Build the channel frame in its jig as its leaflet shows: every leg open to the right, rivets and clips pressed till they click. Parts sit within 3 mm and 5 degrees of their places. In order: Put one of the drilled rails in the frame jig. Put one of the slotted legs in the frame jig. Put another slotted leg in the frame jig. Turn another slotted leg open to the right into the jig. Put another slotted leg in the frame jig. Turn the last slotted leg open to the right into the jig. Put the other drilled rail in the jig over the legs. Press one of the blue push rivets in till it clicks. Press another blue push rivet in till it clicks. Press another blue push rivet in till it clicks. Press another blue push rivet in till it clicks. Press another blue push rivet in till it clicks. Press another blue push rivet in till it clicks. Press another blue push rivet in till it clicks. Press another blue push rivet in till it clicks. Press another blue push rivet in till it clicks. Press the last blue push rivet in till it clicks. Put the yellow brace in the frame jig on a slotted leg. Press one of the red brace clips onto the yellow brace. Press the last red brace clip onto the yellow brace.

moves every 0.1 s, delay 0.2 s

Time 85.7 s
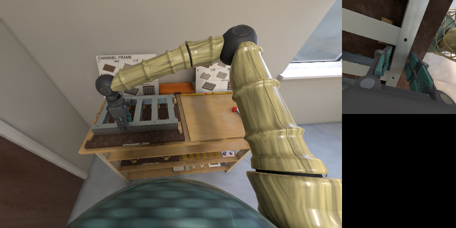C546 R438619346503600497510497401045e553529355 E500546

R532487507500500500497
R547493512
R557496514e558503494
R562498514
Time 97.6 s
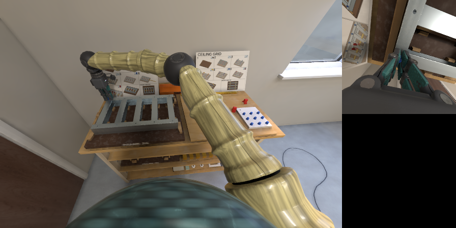C546 R395616399499600501510501401006e506548352 E500546

hold
hold
R500499499500500500518
hold
hold
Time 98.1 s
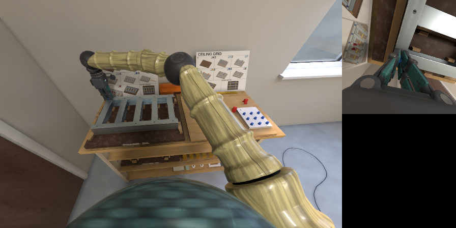C546 R395616399499600501510501401010e507548352 E500546

hold
R500500501
hold
R500497500
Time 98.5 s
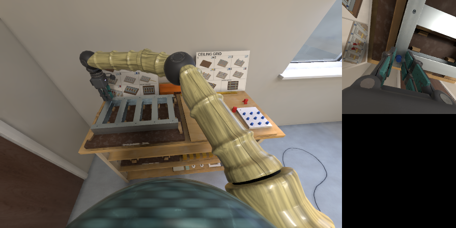C546 R395616399499600501510501401024e506548352 E500546

R501487499
R507480499
R522480497
R539485496
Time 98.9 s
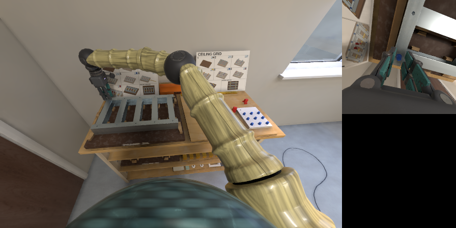C546 R396611398500600501511501401024e508546352 E500546

R555491495
R564496494
R567498493
R568500493
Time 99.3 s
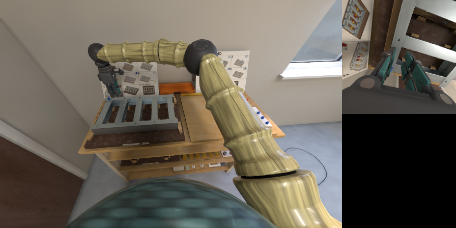C546 R418607396499600502510502401024e532538357 E500546

R568500493
R568499493
R568499493
R568500493
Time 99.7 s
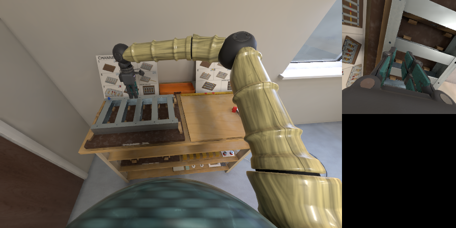C546 R447607393499600502511502401024e563534357 E500546

R567501493499501499500
R567500493
R567500493
R568500493
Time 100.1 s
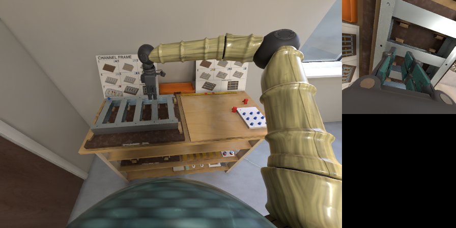C546 R477607390499600501510501400024e591532351 E500546

R568501493
R568500493e558507472
R567500493e556509470
R568500493e553509467
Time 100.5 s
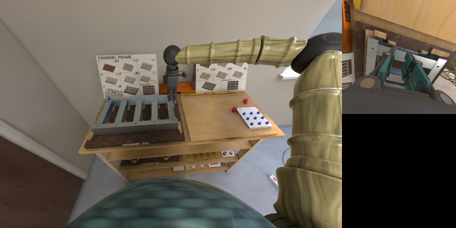C546 R506607388499600501510501400024e617534340 E500546

R568500493e550509464
R567500493e548511462
R567500493e546512460
R567500493500500499500e544514458
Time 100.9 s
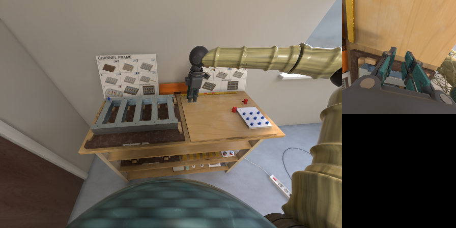C546 R536607385499600501510501400024e640539324 E500546

R568501493
R568501493
R567500493
R567500493
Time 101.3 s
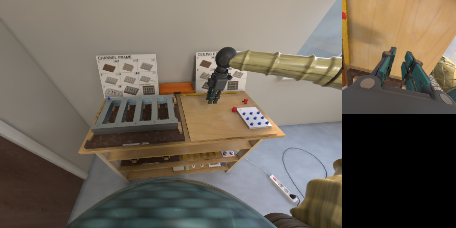C546 R565607382499600501510501400024e659545304 E500546

R567502493e528521457
R566504493
R563510494
R555517495
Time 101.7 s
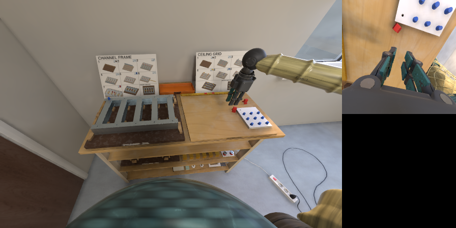C546 R594608379499600501510501400024e671554285 E500546

R540524496
R526527498
R512523499
R504517499
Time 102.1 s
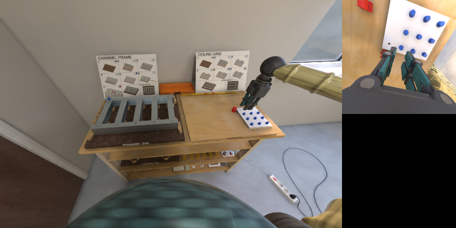C546 R613617377500600501510501400024e676561274 E500546

R500508499
hold
R499499500
hold
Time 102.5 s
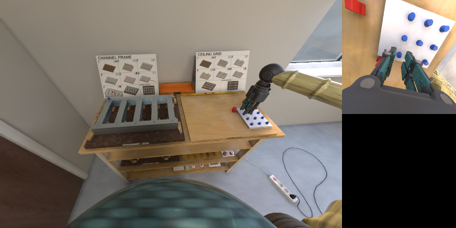C546 R614622377500600501510501400024e677562273 E500546

hold
hold
R499500500
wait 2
R499506499
R499513499
R500515500
R500513500
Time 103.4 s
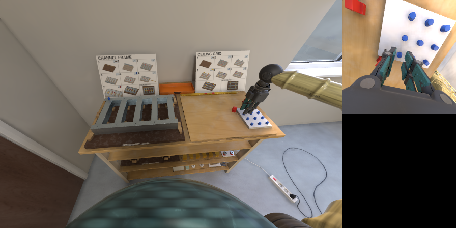C546 R614624377500600501510501400024e677562274 E500546

R499507500
R499502499
hold
R499499500500500500475
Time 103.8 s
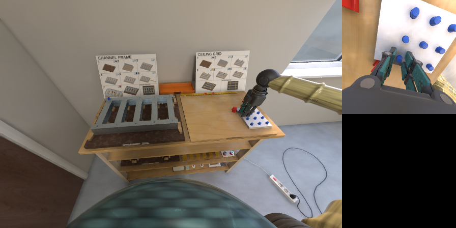C546 R614629377500600501510501400024e677563274 E500546

hold
hold
hold
hold
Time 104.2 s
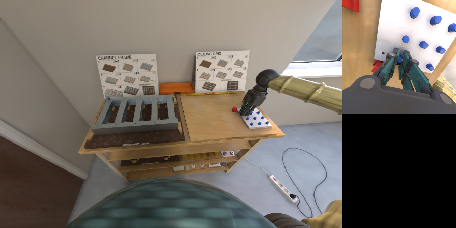C546 R614628377500600501510501400007e677563274 E500546

hold
hold
hold
R499488500
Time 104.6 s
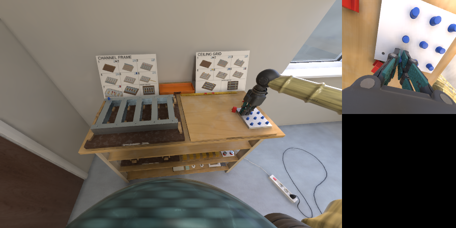C546 R614628377500600501510501400007e677563274 E500546

R497476500
R486473501
R472477503e493491517
R455483506e487488530
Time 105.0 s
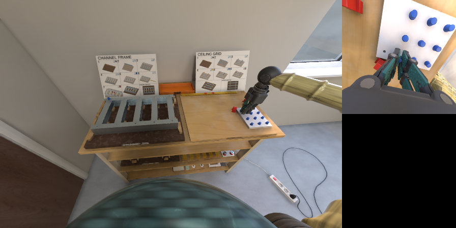C546 R613622377500600501510501400006e676561275 E500546

R441488508
R434492509
R432495509
R432497509
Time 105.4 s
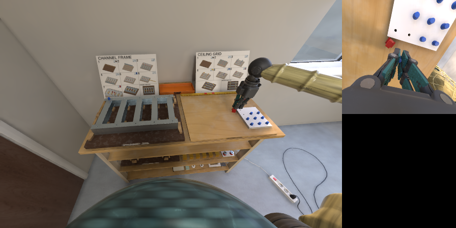C546 R591615380501600501510501400006e669553290 E500546

R432497509e467484546
R432497509e464487546
R432497509e461487545
R433497509e458487543
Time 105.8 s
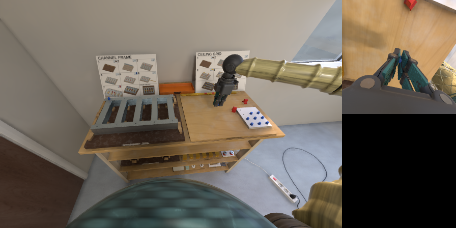C546 R562614384501600501510501400006e654545311 E500546

R433498508e454488542
R432497509e451490541
R432497509e450491538
R432497509e446492536
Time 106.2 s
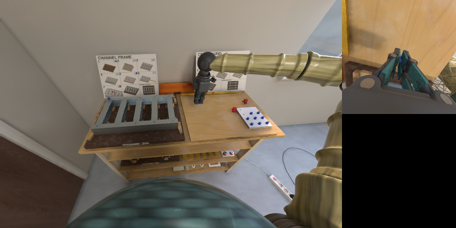C546 R532613387501600500510500400006e633540330 E500546

R432497509e445493533
R432497509e443495530
R433498509
R433497509
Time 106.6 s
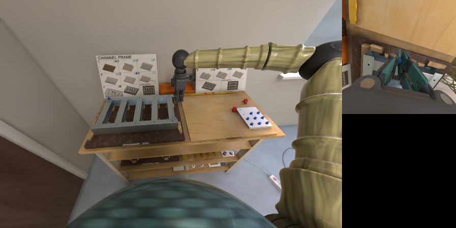C546 R502612391501600500510500400006e609536345 E500546

R433496509
R432497509
R432498510
R433498510500500501500
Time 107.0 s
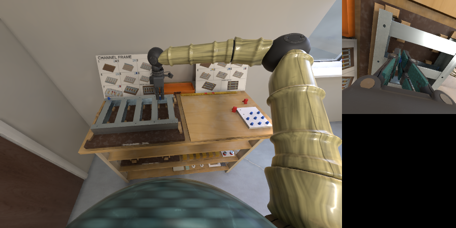C546 R473610394500600500510500400006e582535354 E500546

R433497509
R435497509
R438497509
R448499508
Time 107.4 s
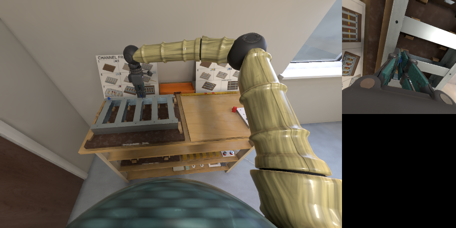C546 R443609398500600499510499400006e553537358 E500546

R459501506
R473504505
R485506504
R495504503
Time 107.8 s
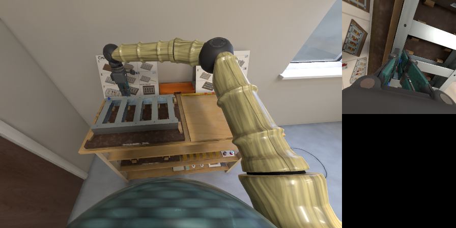C546 R422609400500600500510500400006e533540357 E500546

R499501501
hold
hold
hold
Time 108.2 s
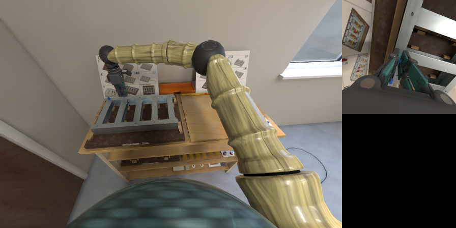C546 R419611401500600500510500400006e532541358 E500546

hold
R501500500
R501500500
R501500500
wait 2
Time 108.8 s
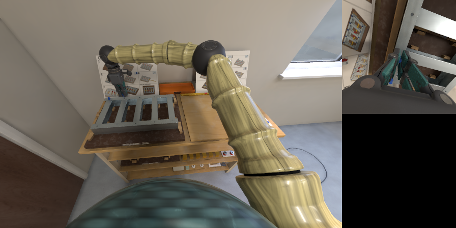C546 R420611401500600500510500400006e532541358 E500546

hold
R500501500
R500503500
R499505499
R499506499
R500506499
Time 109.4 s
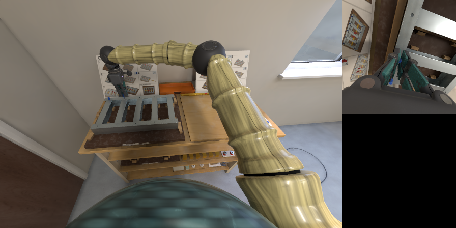C546 R420612401500600500510500400006e532542358 E500546

R500505500500499500500
R500505500
R499506500
R500506500
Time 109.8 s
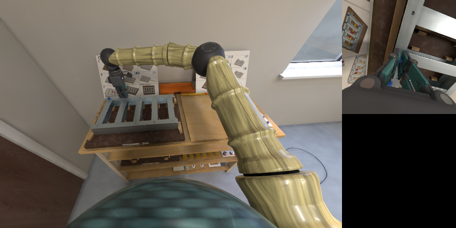C546 R420614401500600500511500401006e532543358 E500546

R500505500
R500507500
R500509500
R500511500
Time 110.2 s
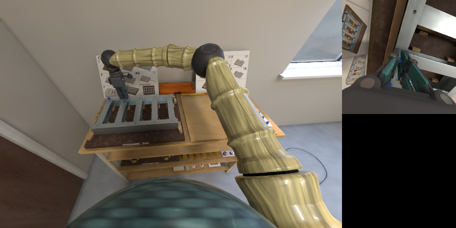C546 R419616401499600501511501401006e532543358 E500546

hold
R500507500
R500505500
R500502499
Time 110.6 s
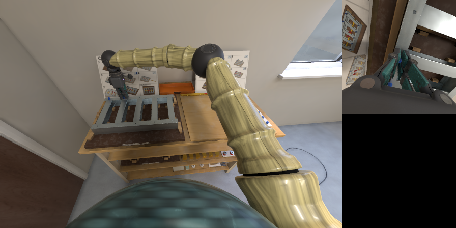C546 R419616402499600501511501401006e532544359 E500546

R500501499
hold
hold
R500501499500500500519
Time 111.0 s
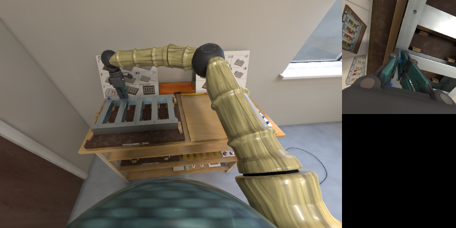C546 R420616401499600501511501401006e532543358 E500546

hold
R500500500
hold
hold
hold
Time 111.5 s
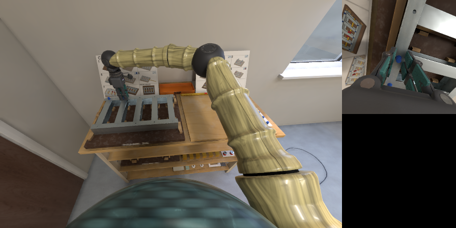C546 R420616401499600501511501401025e532543358 E500546

R500496499
R502487499
R512482498
R528484495
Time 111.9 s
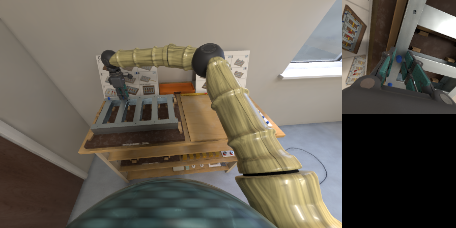C546 R420615401499600501511501401025e533542358 E500546

R544489492
R556494490
R562498489
R564499489
